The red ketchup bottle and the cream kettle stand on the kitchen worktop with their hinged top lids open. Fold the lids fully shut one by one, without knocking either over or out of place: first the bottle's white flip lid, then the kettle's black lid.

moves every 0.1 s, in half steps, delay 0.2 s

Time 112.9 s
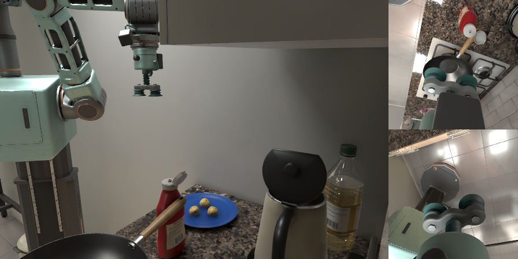C515 R364489384504600500438503422040e313454447 L476521411503600493586494450040e409459444

hold
R500500500 L504506496499502499500
L514514492497504494500
L527526482493508490500
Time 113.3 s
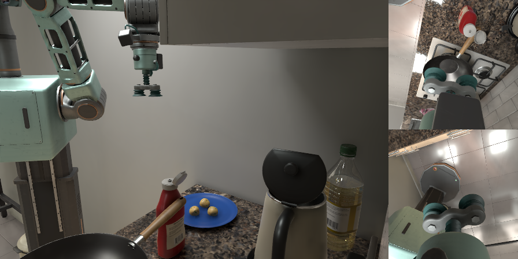C515 R364489384504600500438503422040e313454447 L476521411503600493586494450040e409459443

L541540471489512483500
L553550462486514480500
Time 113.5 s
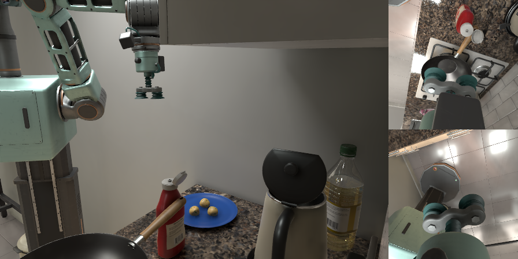C515 R364489384504600500438503422040e313454447 L478523410505600492585491448040e409460442

L557556458486516477500
L560560458485518476500
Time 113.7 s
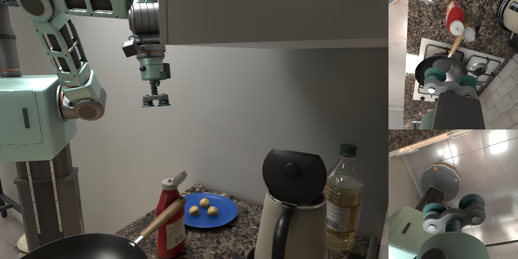C515 R364489384504600500438503422040e313454447 L483528406511599487582484445040e409463438

L561560459483518474500
L560560461483518474500e524542453
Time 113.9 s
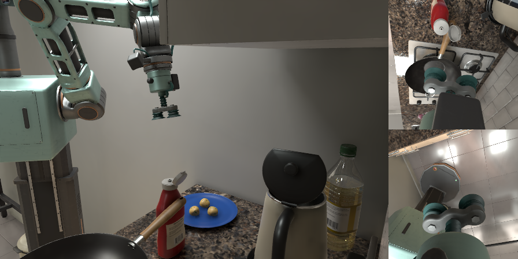C515 R364489384504600500438503422040e313454447 L489534402518597481576475441040e411466433

L555556462486516477500e529542458
L545546469487512482500e527532468
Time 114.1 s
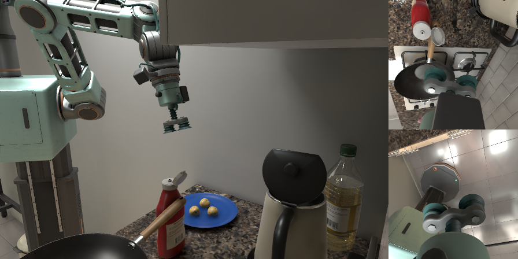C515 R365489384504600500438503422040e313454447 L495541397524593474570465438040e413470429

L531532478490510487500e520522480
L517518489
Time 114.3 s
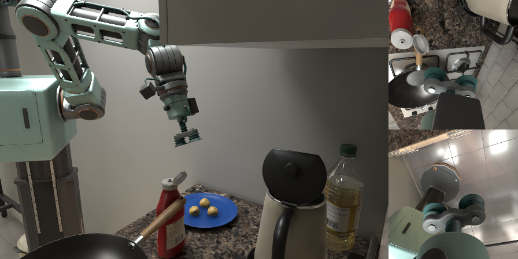C515 R365489384504600500438503422040e313454447 L501546393530590469563457436040e416474424

L506506497497502497500
hold
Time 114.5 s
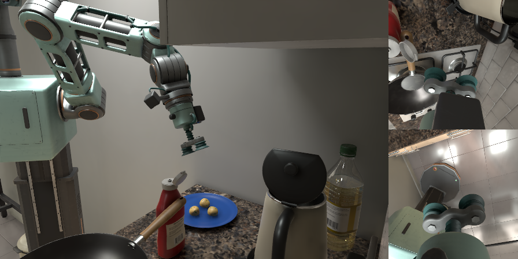C515 R365489384504600500438503422040e313454447 L504549391532588465559453435040e419477422

hold
L499502499
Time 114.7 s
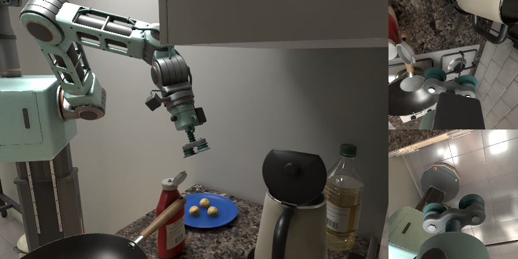C515 R365489384504600500438503422040e313454447 L504550391532588464559452435040e419477421

L504514496
L510530493
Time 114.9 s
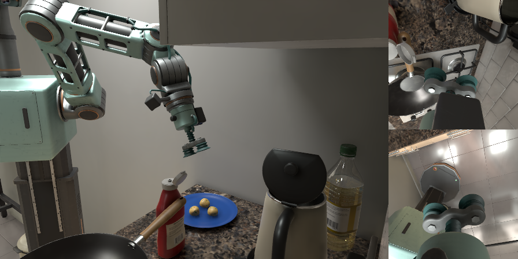C515 R364489384504600500438503422040e313454447 L504550391532588464559452435040e419477421

L513542493
L511550494
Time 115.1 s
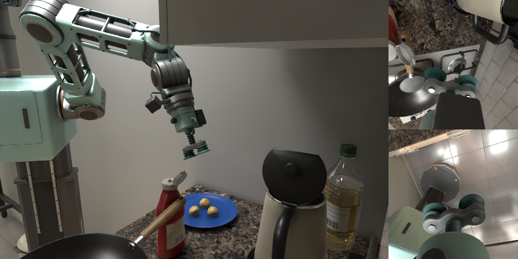C515 R364489384504600500438503422040e313454447 L505552391532588464559452435040e420478421

L500546500
L487532510
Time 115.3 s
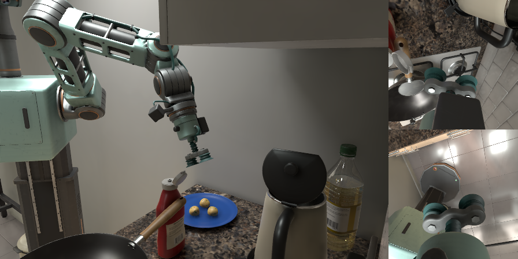C515 R365489384504600500438503422040e313454447 L506557390532588464559452435040e422480419

L474514517
L469498522e472498497
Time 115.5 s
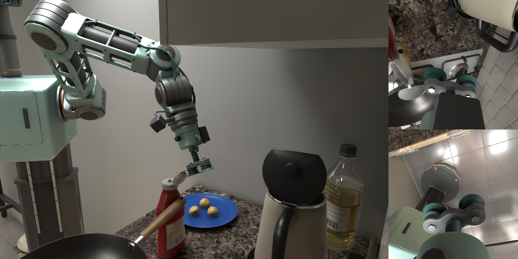C515 R365489384504600500438503422040e313454447 L506561390532588464559452435040e423482418

L466492525
L467494524
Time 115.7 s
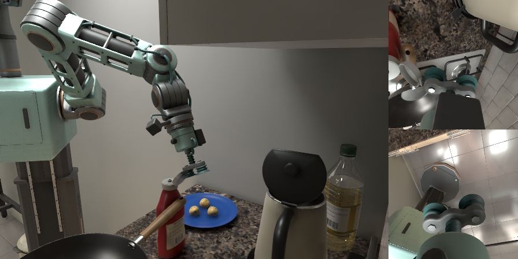C515 R365489384504600500438503422040e313454447 L503562392532588464559452435040e421483417

L469498522
L472504522
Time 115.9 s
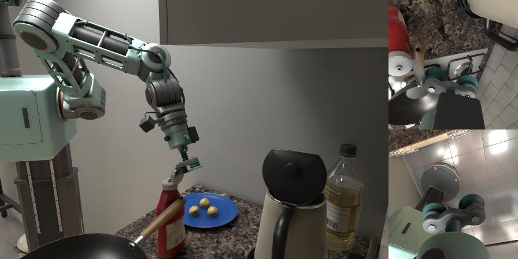C515 R364489384504600500438503422040e313454447 L500562395532587464559452435040e418482417

L474512520
L479518515
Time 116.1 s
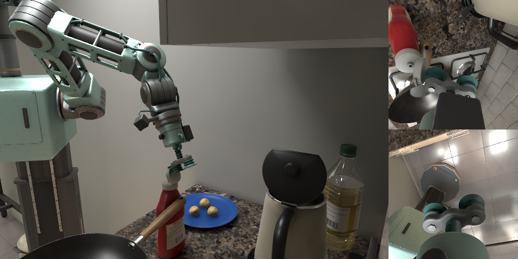C515 R365489384504600500438503422040e313454447 L496562397532587464559452435040e415481418

L487522507
L497522500
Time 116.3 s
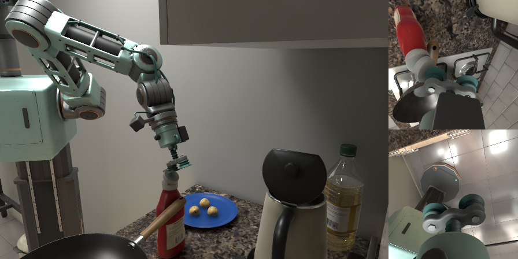C515 R364489384504600500438503422040e313454447 L494563399532587464559452435040e413481418

L506520494
L509518492
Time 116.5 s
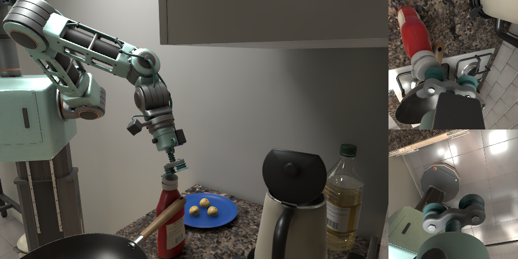C515 R364489384504600500438503422040e313454447 L493565400532588464559452435040e412481417

L509518492
L507516493
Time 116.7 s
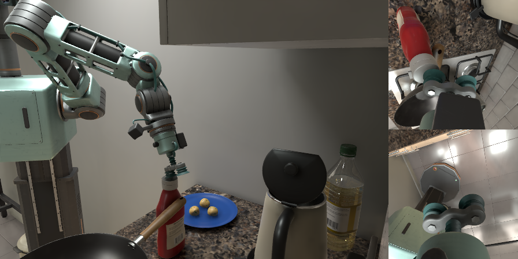C515 R364489384504600500438503422040e313454447 L494567399532588464559452435040e413483417

L504512496
hold
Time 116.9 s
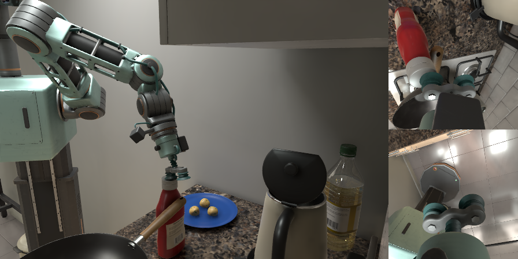C515 R365489384504600500438503422040e313454447 L494569398532588464559452435040e414484416

hold
hold
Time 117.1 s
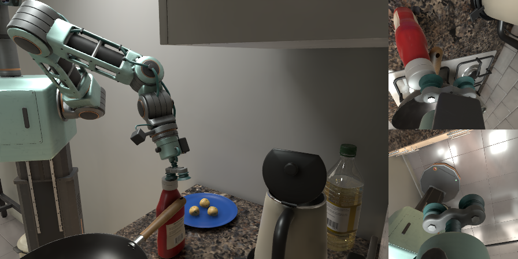C515 R364489384504600500438503422040e313454447 L495570398532588464559452435040e415484415

L497492506
L493476510
L494460508496498496500e476484513
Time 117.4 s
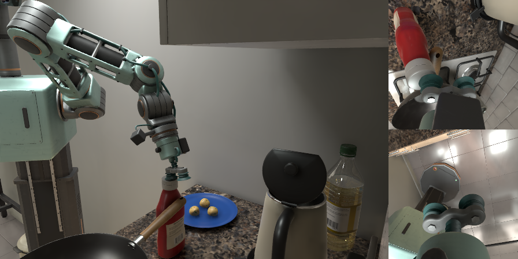C515 R364489384504600500438503422040e313454447 L495570398532588465559452435040e415484415

L501446504493496490500e470484515
L516440490487494484500e473486513
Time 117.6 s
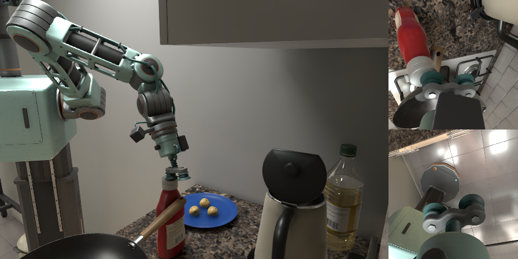C515 R365489384504600500438503422040e313454447 L494568399532588465559452435040e414483416

L533440476482492479500e482492507
L548454463479490476500e492506494
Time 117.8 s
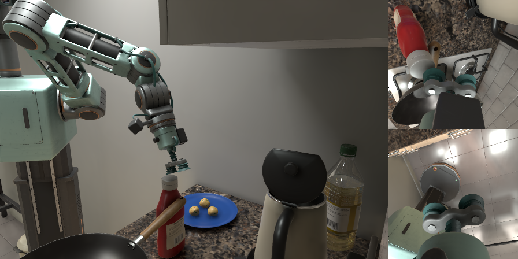C515 R365489384504600500438503422040e313454447 L494562399535586463558449437040e411481418

L558468456476488473500e499520484
L562474452476488473500e503530477
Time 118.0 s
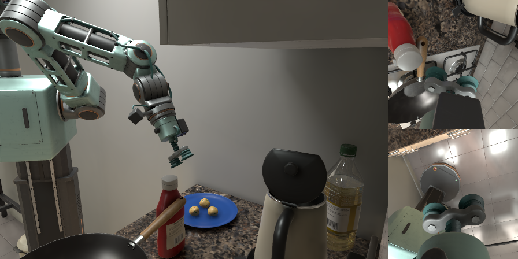C515 R364489384504600500438503422040e313454447 L497556397542581459556441442040e409480419

L561474451476488473500
L560474452475488472500
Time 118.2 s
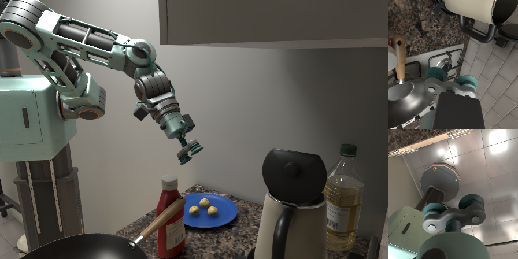C515 R364489384504600500438503422040e313454447 L503552392551573454552431450040e409482417

L558474454476488473500
L548480463480492477500
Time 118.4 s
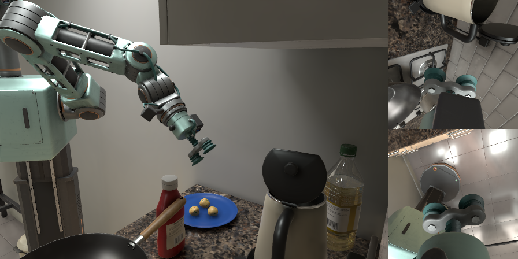C515 R365489384504600500438503422040e313454447 L510549387559563451547423458040e409485415

L534486475486494483500
L517492486492496491500
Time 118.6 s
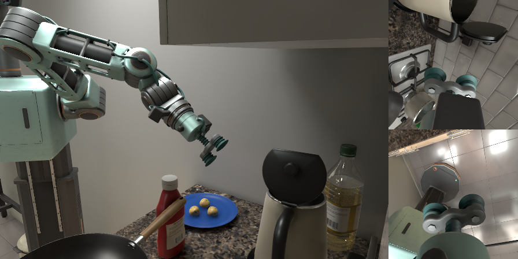C515 R364489384504600500438503422040e313454447 L516546382567553448541415467040e410489412

L504498496
hold
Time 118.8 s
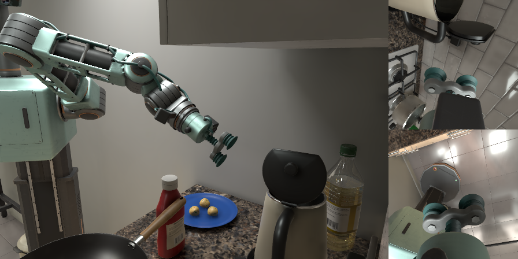C515 R365489384504600500438503422040e313454447 L520545379571546447536411472040e411492411

hold
L517500492499500499500
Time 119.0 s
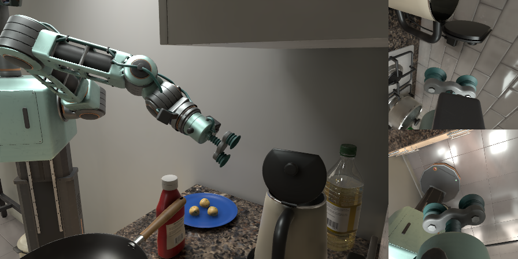C515 R365489384504600500438503422040e313454447 L520544378572544447536410474040e411492410

L534500480e527516490
L551500469499500496500
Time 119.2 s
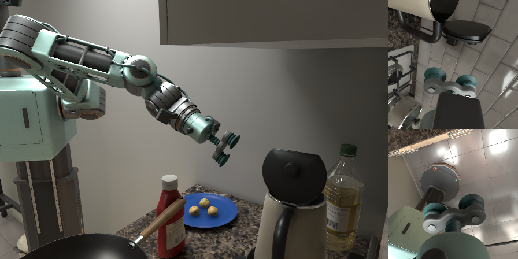C515 R364489384504600500438503422040e313454447 L520544378572544447536410474040e411492410

L561502465497500494500
L567500465496500496500
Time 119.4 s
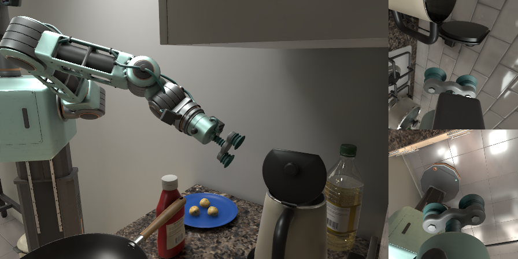C515 R364489384504600500438503422040e313454447 L523544376572543446535410475040e414494409

L565500475496500496500
L557498500
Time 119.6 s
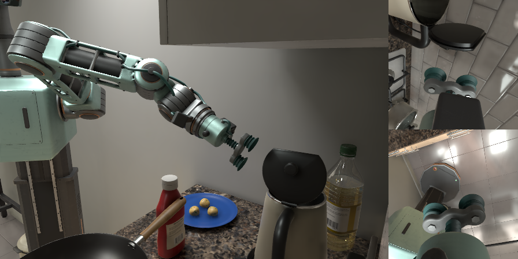C515 R365489384504600500438503422040e313454447 L530544372573542446533409475040e419496408

L548498526e545506506
L541498541
